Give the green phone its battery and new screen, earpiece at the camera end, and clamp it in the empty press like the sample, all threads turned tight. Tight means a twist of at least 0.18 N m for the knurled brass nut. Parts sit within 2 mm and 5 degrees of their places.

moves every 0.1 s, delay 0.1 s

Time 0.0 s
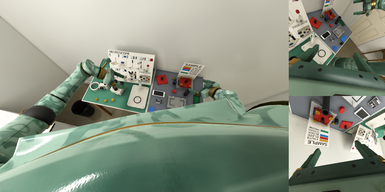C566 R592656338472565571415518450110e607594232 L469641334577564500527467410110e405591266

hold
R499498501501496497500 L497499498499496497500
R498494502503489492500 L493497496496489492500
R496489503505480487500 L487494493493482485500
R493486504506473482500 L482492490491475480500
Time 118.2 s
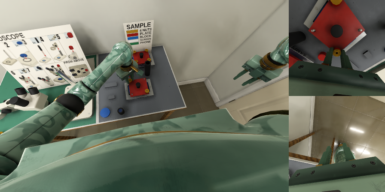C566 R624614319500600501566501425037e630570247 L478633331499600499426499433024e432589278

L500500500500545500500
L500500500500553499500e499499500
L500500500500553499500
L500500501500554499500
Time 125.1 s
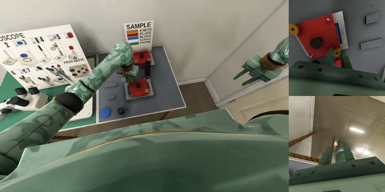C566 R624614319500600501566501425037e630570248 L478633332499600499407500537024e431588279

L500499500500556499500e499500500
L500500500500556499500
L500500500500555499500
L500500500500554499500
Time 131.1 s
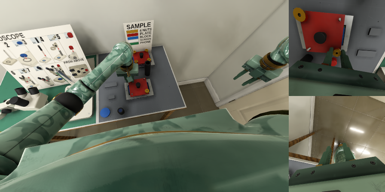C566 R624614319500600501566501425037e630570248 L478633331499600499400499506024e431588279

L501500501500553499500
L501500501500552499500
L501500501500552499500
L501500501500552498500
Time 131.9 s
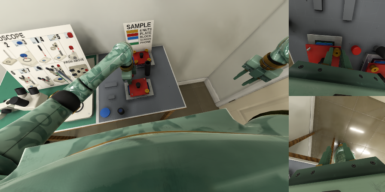C566 R624614319500600501566501425037e630570247 L478633331499600499506501600024e429587280

L501500500500552499500
L501500500500551499500
L501500500500552499500
L501500500500552499500
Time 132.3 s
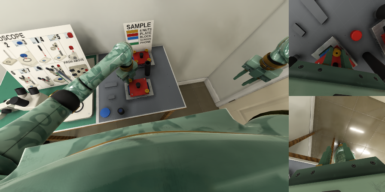C566 R624614319500600501566501425037e630570247 L478633331499600499581501559024e429586280

L501500500500552499500
L501500500500553499500e500501499
L501500500500552499500
L501500500500552499500
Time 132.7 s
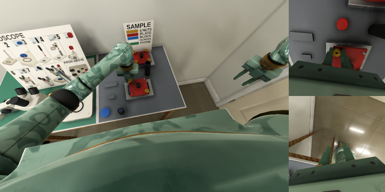C566 R624614319500600501566501425037e630570247 L478633331499600499600501495024e428586280

L501500500500552499500
L500500500500552499500
L500500500499552499500e500501499
L500500500499552499500
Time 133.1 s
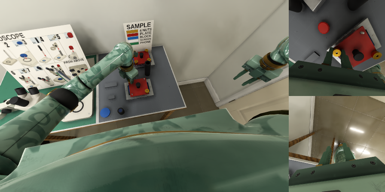C566 R624614319500600501566501425037e630570247 L478633331499600500567501426024e428585281

L500500500499545499510
L500500500500508499509
L500500500500467499500
L500500499499448500500
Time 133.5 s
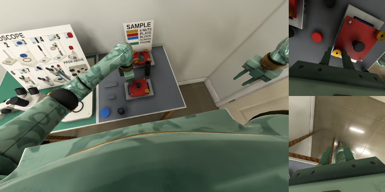C566 R624614319500600501566501425037e630570247 L478633331499600500539500408033e428585281

L500499499499444500500e502502499
L500499500500444500500
L500500500500444500500
L500500500500445501500
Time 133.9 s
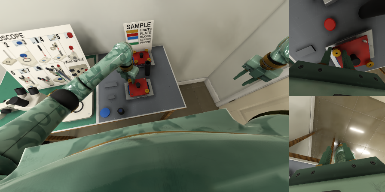C566 R624614319500600501566501425037e630570247 L478633331500600499595500468033e428586280

L499500499500445501500e503502498
L500499500500445500500
L500499500500444500500
L500500500500444501500
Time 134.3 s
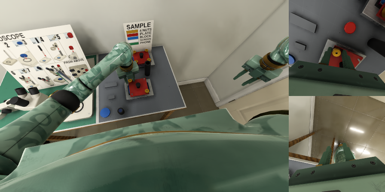C566 R624614319500600501566501425037e630570248 L478633332500600499581501558033e429586280

L500500499500445501500
L500499499500445500500e502503498
L500500499500444500500
L500500500499444500500
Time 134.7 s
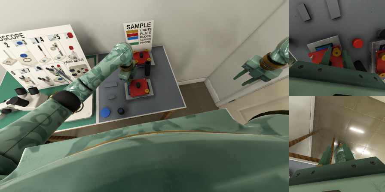C566 R624614319500600501566501425037e630570247 L478633331500600499522501598033e429587279

L500499500499444500500
L500499500500445500500
L499500499500444501500e503504498
L499500499500445501500
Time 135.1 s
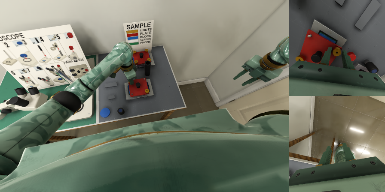C566 R624614319500600501566501425037e630570247 L478633331500600499442500581033e430587279

L500500500500445500500
L500500500500445500500
L500500500500444500500
L500499500500445500500e505503497
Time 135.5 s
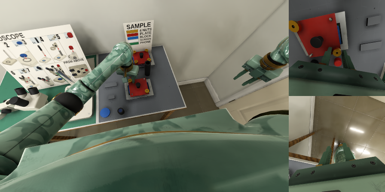C566 R624614319500600501566501425037e630570247 L478633331500600499401500512033e430588278

L500499499500445500500
L500500499499444500500
L500500500499444500500
L500500500500445501500
